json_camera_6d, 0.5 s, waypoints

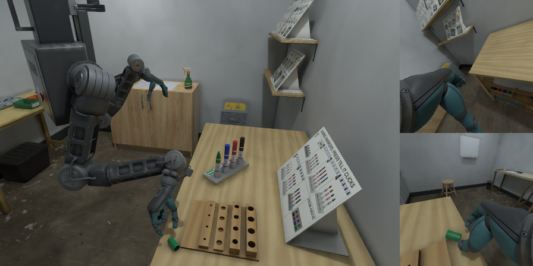R -106 315 756, 28 96 5, -79 26 -56, 21, tips 15 22 124, 15 72 126, 6 44 74, -10 40 66. L -238 -203 1295, -2 90 44, -76 28 -59, 96, tips 15 12 123, 21 -106 124, 4 -106 125, -13 -107 122. Camera 669, 2 -90 -44
{"right": {"position": [-0.106, 0.315, 0.756], "rotation": [0.544, -0.122, -0.830, -0.790, 0.260, -0.556], "gripper": 0.021, "thumb": [0.015, 0.022, 0.124], "index": [0.015, 0.072, 0.126], "middle": [0.006, 0.044, 0.074], "ring": [-0.010, 0.040, 0.066]}, "left": {"position": [-0.238, -0.203, 1.295], "rotation": [0.654, 0.348, -0.672, -0.756, 0.278, -0.592], "gripper": 0.096, "thumb": [0.015, 0.012, 0.123], "index": [0.021, -0.106, 0.124], "middle": [0.004, -0.106, 0.125], "ring": [-0.013, -0.107, 0.122]}}

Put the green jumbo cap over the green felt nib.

{"right": {"position": [-0.093, 0.353, 0.753], "rotation": [0.548, -0.126, -0.827, -0.786, 0.260, -0.560], "gripper": 0.022, "thumb": [0.015, 0.022, 0.124], "index": [0.015, 0.072, 0.126], "middle": [0.006, 0.044, 0.074], "ring": [-0.010, 0.040, 0.065]}, "left": {"position": [-0.238, -0.203, 1.294], "rotation": [0.655, 0.347, -0.671, -0.755, 0.278, -0.594], "gripper": 0.096, "thumb": [0.015, 0.012, 0.123], "index": [0.021, -0.106, 0.124], "middle": [0.004, -0.106, 0.125], "ring": [-0.013, -0.107, 0.122]}}
